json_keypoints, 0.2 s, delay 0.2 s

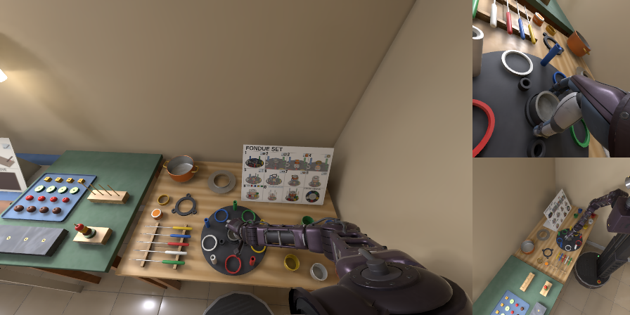R 392 -98 31, 0 -1 -100, 90 43 -1, 68, tips 13 -1 105, 20 81 106, 5 79 106, -9 34 48, -18 35 44. Base. Head -17 47. Camera 127 -26 823, 65 -20 -73, -29 -96 0
{"arm": {"points": [392.5, -97.1, 151.2, 352.1, -117.0, 31.5, 431.8, -79.2, 30.8], "thumb": [12.9, -0.6, 104.7], "index": [20.1, 81.1, 105.6], "middle": [5.0, 79.4, 105.5], "ring": [-8.6, 34.5, 48.4], "little": [-18.4, 34.7, 43.6]}, "base": [0.0, 0.0, 0.000], "head": [-0.299, 0.821]}

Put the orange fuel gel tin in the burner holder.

{"arm": {"points": [392.5, -97.8, 167.4, 349.9, -118.2, 47.7, 434.0, -79.2, 47.0], "thumb": [13.0, -3.9, 104.6], "index": [20.0, 81.9, 105.5], "middle": [5.0, 82.4, 105.4], "ring": [-8.6, 33.5, 53.6], "little": [-18.3, 33.3, 47.6]}, "base": [-0.1, -0.1, 0.000]}
